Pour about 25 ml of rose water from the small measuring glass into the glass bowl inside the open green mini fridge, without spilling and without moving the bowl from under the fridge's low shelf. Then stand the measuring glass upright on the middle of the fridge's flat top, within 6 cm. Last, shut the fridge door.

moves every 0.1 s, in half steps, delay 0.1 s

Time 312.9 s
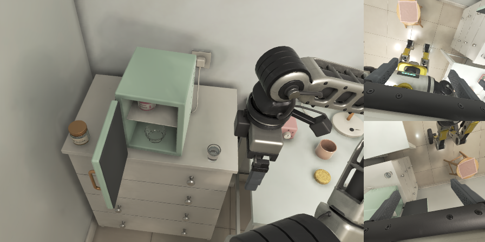C549 R538623330500600500489500401110e604596339 L517604261500600500512500599110e539584201

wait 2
R499502496497502499500
R499506492493504498500
R497510486488506496500e492506513
R497514480483508493500e488510519
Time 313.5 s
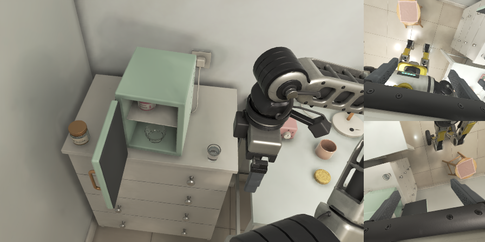C549 R538624329501600496486496401110e604596339 L517604261500600500512500599110e539584201

R497516474478510493500e487512522
R499516468473512491500e485514524
R500516464469514486500e481518530
R502516459465516481500e478522533
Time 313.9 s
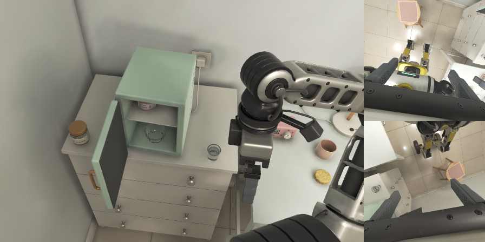C549 R537627323506597478478480405110e601599343 L517604261500600500512500599110e539584201

R505512454463518475500e476526534
R508506450461520469500e475530537
R510500452459522464500e474534539
R513492453457522458500e473540542
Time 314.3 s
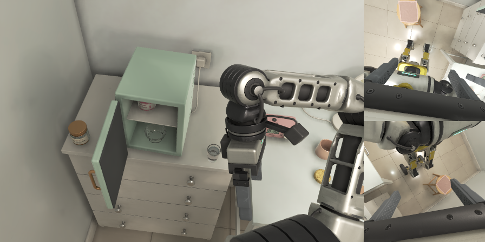C549 R539629312520585451459462417110e596604351 L517604261500600500512500599110e539584201

R516484456454520451500e473546542
R516472462454518442500e472552540
R517462470455514435500e472558540
R517454483457508428500e473562537
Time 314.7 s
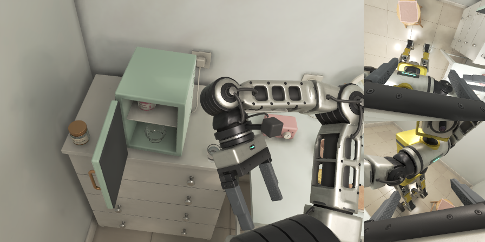C549 R542625304538551423432460439110e590614360 L517604261500600500512500599110e539584201

R516446496460502423500e477568536
R513440512460496419500e480576533
R506438530459486415500e482578528
R501438549460476412500e485580523
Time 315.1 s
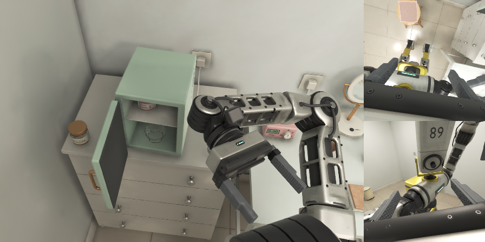C549 R545613304553497416416489447110e584628367 L517604261500600500512500599110e539584201

R493442569461466414500e492582518
R487452588460456419500e494588513
R480466605460446425500
R475482620458438432500
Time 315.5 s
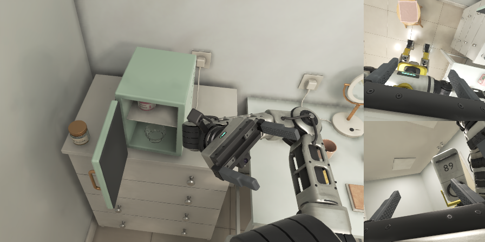C549 R543601321554440441437518424110e582646371 L517604261500600500512500599110e539584201

R470502630455432440500
R469524637452426449500
R467546637450422461500
R468568635446422475500
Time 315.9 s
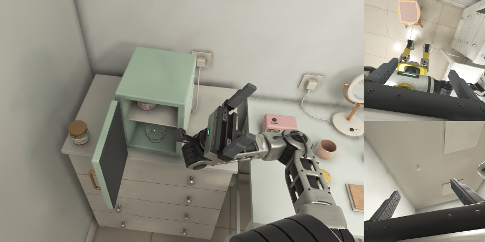C549 R537604349538408494491503400110e584667370 L517604261500600500512500599110e539584201

R470590630444424486500
R474608622441426496500e532568469
R481624611439432507500e533562467
R488636596438438516500e533560461
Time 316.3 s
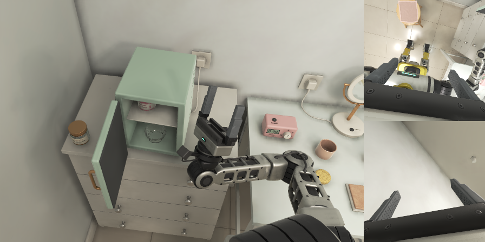C549 R531625377518415549544462419110e589683364 L517604261500600500512500599110e539584201

R494644579436446523500e534556458
R501648561438454529500e535550455
R506650547440464534500e534546454
R512648532441472536500e532540454
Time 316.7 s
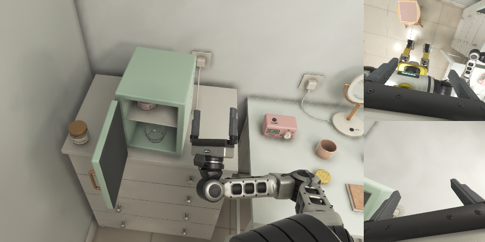C549 R530657393504449586576446465110e597695355 L517604261500600500512500599110e539584201

R517642517443478537500e533534456
R521632505446486539500e533528456
R522622496450492537500e529524458
R521612488455496535500e528520460
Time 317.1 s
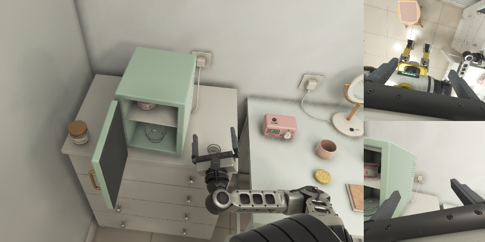C549 R534687396499489599593463497110e605703345 L517604261500600500512500599110e539584201

R524600483460500531500e525518463
R522586479463504528500e522514467
R520574480468504524500e517510470
R517562481474506522500e516508475
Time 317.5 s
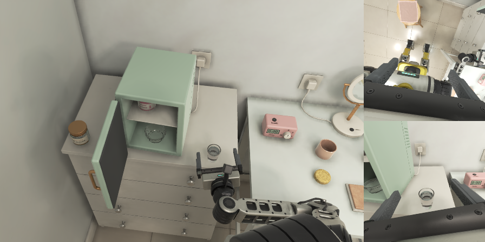C549 R538708392499518598599486504110e610707337 L517604261500600500512500599110e539584201

R515550482479506518500e511506479
R511538483483504512500e509504484
R509526488488504509500e507504489
R504514494493502505500
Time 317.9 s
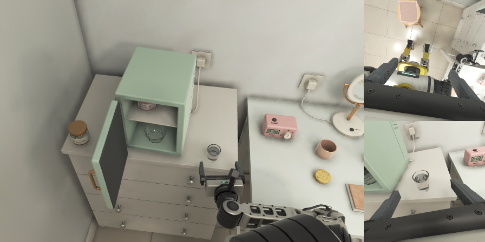C549 R541718388499532595600499501110e613708332 L517604261500600500512500599110e539584201

hold
hold
hold
R497504510500502500495
R493510522500506500500
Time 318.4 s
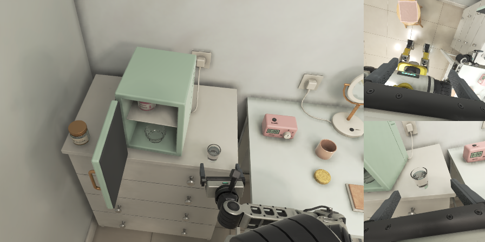C549 R542719388499534594600500501110e614708331 L517604261500600500512500599110e539584201

R488520538500508500495
R485528552500510500500e466508517
R487532553500508500495e471504519
R494530547500504500500e481502513
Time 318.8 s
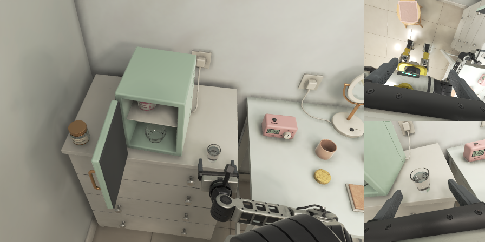C549 R539723395505534594600500495100e608710333 L517604261500600500512500599110e539584201

R499522539500502500495e490498508
R501516532e494496506
R501510521500500500495e498498505
R502506512e501498504
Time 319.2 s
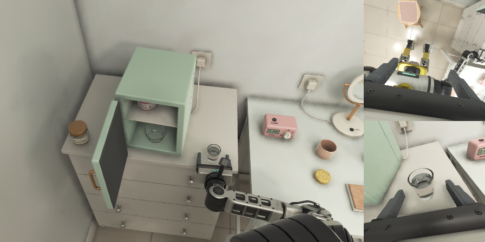C549 R539728404507534594600500492090e605710336 L517604261500600500512500599110e539584201

R502502506500500500495
hold
R498500501500500500495
hold
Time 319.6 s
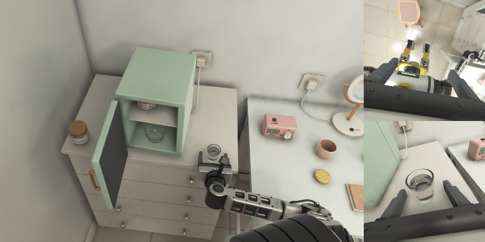C549 R539729406507534594600500492080e605710336 L517604261500600500512500599110e539584201

R500500500500500500495
hold
R500500500500500500495
hold
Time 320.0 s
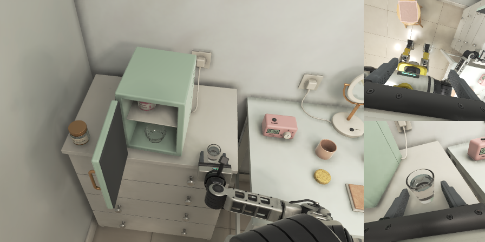C549 R539729406507534594600500492070e605710336 L517604261500600500512500599110e539584201

R499500498500500500495
hold
R500500500500500500495
hold
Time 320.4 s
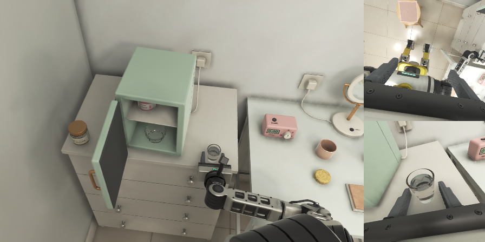C549 R539729406507534594600500492060e605710336 L517604261500600500512500599110e539584201

R500500500500500500495
hold
R500500500500500500495
hold
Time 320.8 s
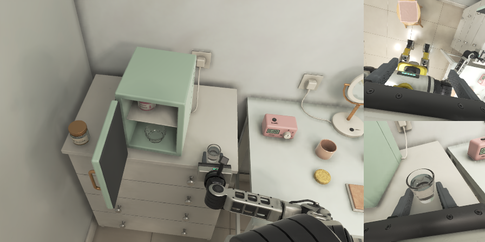C549 R539729406507534594600500492050e605710336 L517604261500600500512500599110e539584201

R500500500500500500495
hold
R500500500500500500495
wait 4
R500494500
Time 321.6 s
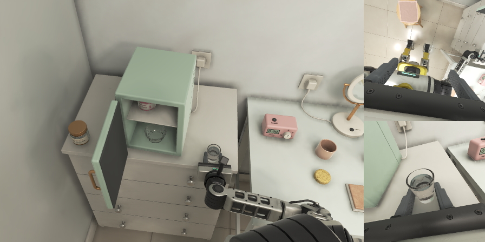C549 R539729406507534594600500492042e605710336 L517604261500600500512500599110e539584201

R499488498
R492480496
R482474492
R468466482
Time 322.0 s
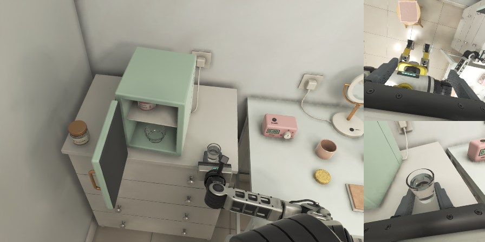C549 R538727406507534594600500492042e604710337 L517604261500600500512500599110e539584201

R454460474e456516501
R440458469e435528490
R426462465e415538476
R418470466e410528479
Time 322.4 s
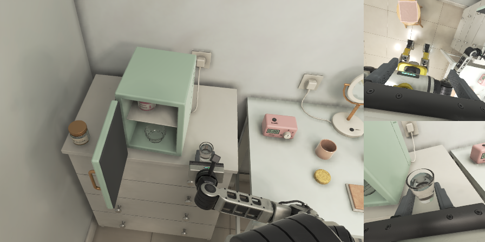C549 R529719400507534594600500492042e594713336 L517604261500600500512500599110e539584201

R417476470500498500500e410520479
R429482479e420516474
R441490485
R458494490
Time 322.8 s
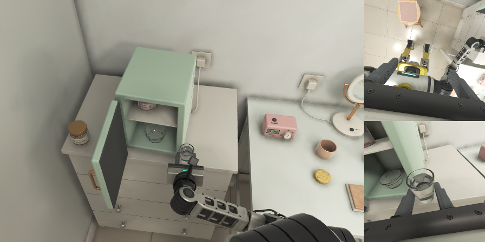C549 R512713394507535594600500493042e575719331 L517604261500600500512500599110e539584201

R473498495
hold
hold
R500500500
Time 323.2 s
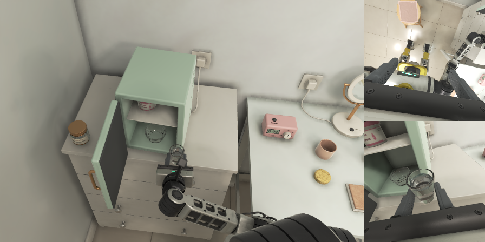C549 R505713393507534594600500493042e568719330 L517604261500600500512500599110e539584201

hold
hold
hold
hold
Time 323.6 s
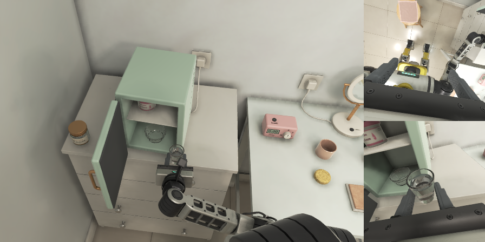C549 R505713393507534594600500493042e568719330 L517604261500600500512500599110e539584201

hold
hold
R495498504
R486496507501500496500
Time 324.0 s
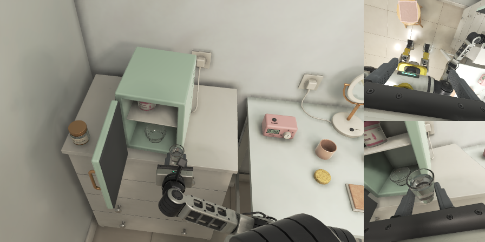C549 R505713393506534594600500493042e568719330 L517604261500600500512500599110e539584201

R471494515499500492500
R459492521498500490500
R451490530498500488500e447474519
R452490539498500488500e449470523
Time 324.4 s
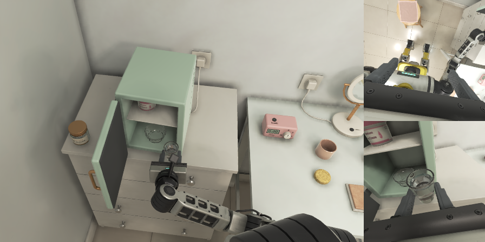C549 R499712396509535593600495493042e561716331 L517604261500600500512500599110e539584201

R462492543498500488500
R476494545498498488500
R490496548498498490500
R501496551499500492500
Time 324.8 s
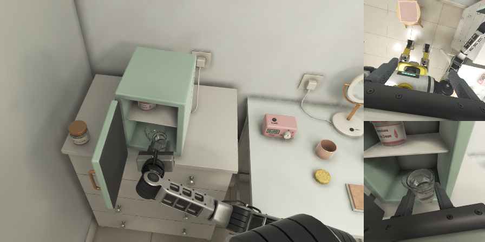C549 R491710405512535593599485493042e551710336 L517604261500600500512500599110e539584201

R505498549499500492500
R505498549499500492500e496480525
R506498545498498490500
R507500536498498488500
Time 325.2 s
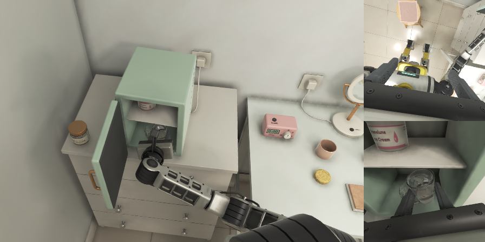C549 R492710416514535593597479493042e549706340 L517604261500600500512500599110e539584201

R505500526497500486500
R504498518498500484500
R505498509498498482500
R505500502497498480500
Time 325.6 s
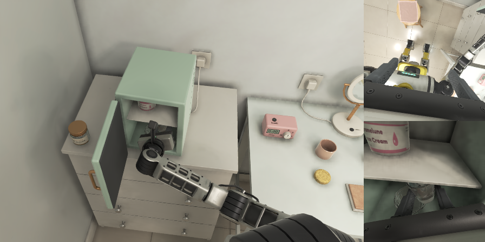C549 R493710422518535592595468494042e548703343 L517604261500600500512500599110e539584201

R504500499497498480500
R504500499497498480500
R504500499497500480500
R504500499496500478500
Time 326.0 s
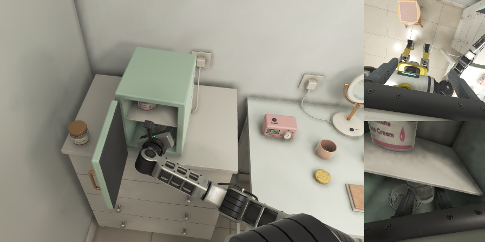C549 R494710423521534591589454497042e547702343 L517604261500600500512500599110e539584201

R504498499496498478500
R504498499499498479500e498490507
R502498499499500479500
R502498499497498480500
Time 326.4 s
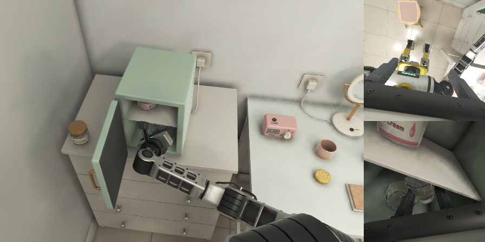C549 R494710422526533591580440498042e546700344 L517604261500600500512500599110e539584201

R501498497496498478500
R502498499498498477500
R500498500497498480500
R499498498497498480500
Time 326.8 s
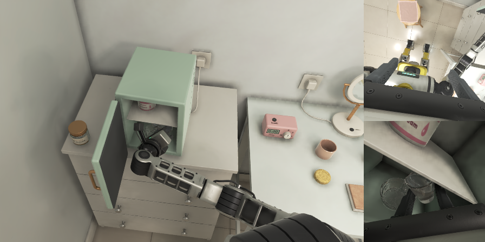C549 R495709422530530591569428501042e544699344 L517604261500600500512500599110e539584201

R499498498499500479500
R500498500499500479500
R500498500498498484500
R502498499498498488500
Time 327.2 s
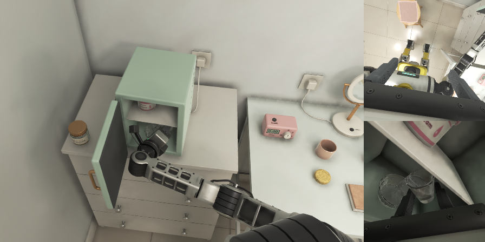C549 R495709422534526590557418502042e542697344 L517604261500600500512500599110e539584201

R502500499498500490500
R500500500
R497500499499500498500
hold
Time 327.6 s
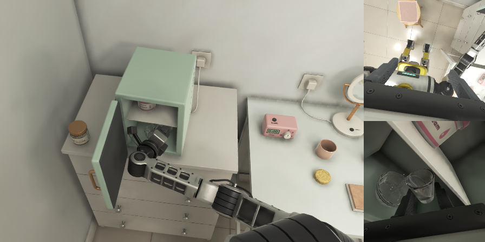C549 R495709422536525590551414504042e542697344 L517604261500600500512500599110e539584201

hold
hold
hold
hold
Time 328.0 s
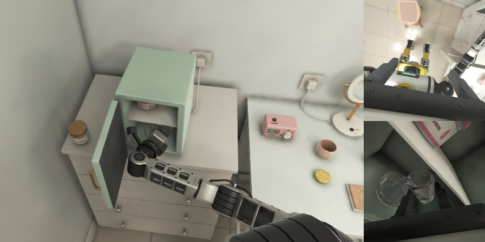C549 R495709422535525590550414504042e542697344 L517604261500600500512500599110e539584201

R502500499501500504500
R502500499501500508500
R501500502501502515500
R499500503504502522500
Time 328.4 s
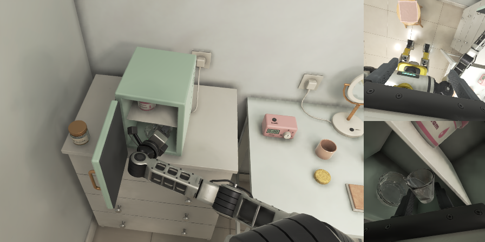C549 R495709422535525590553415504042e542698344 L517604261500600500512500599110e539584201

R498502501504502528500e513504506
R500502500505502532500
R498500501505502532500
R496502499503502533500
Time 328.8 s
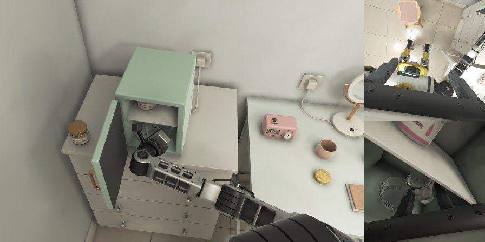C549 R495709422531529590569427500042e544699345 L517604261500600500512500599110e539584201

R496502495503502533500
R495500487506502534500
R494498472505502532500
R491498458505502530500
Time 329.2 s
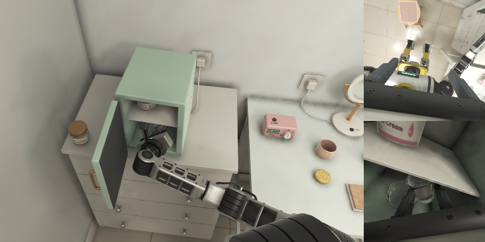C549 R494710421524534591585447497042e547701343 L517604261500600500512500599110e539584201

R489498446505502530500e514524480
R488496438506502530500e513524478
R490498436506502528500
R493498439503502526500
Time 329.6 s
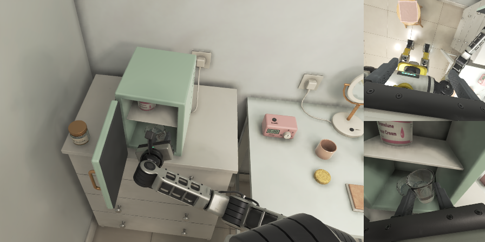C549 R492709410517535592595468495042e550707339 L517604261500600500512500599110e539584201

R499500443503500526500
R503502448503500526500
R503502456504500524500e521520482
R504502464505500519500
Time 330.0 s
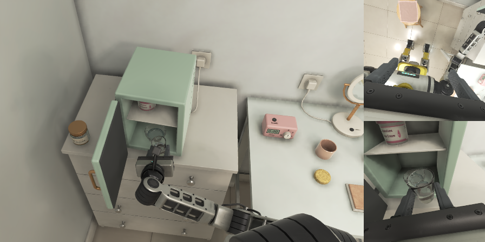C549 R491709397510535593599488494042e553713332 L517604261500600500512500599110e539584201

R504502475502498512500
R503502486501498508500
hold
hold
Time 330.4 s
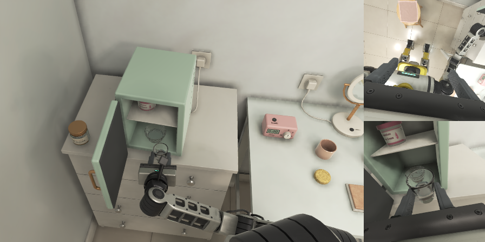C549 R492709391505534594600500495042e556715330 L517604261500600500512500599110e539584201

R500500500
hold
hold
hold
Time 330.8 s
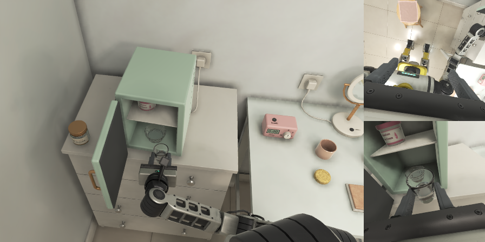C549 R492710391505534594600500495042e556716330 L517604261500600500512500599110e539584201

hold
hold
R499490498
R499476498500498500500
